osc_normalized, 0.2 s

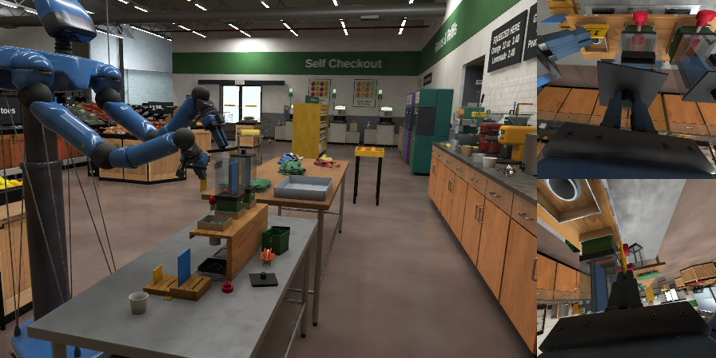R 686 -52 363, -2 73 -69, -100 1 3, 2. L 732 47 479, 48 -9 -88, 18 98 0, 20. Base. Camera 1324 -1489 634, -25 95 -18, 97 26 3

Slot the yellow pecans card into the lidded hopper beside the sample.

[0.000, 0.000, 0.000, 0.000, 0.000, 0.000, 1.00, 0.131, 0.041, -0.006, 0.014, 0.136, 0.163, 1.00, 0.000, 0.000, 0.000]
